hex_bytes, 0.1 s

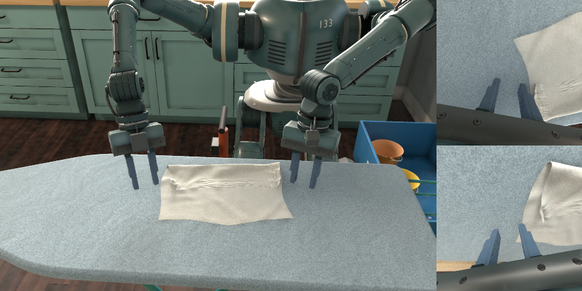R -167 564 696, 14 92 -36, 93 0 37, 33. L 181 563 696, -8 98 -17, -89 1 46, 33. Camera 1484, -1 56 83, 100 1 0

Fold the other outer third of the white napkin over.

7648318247FD7EC7E5B2D8B78278098078217CCB41
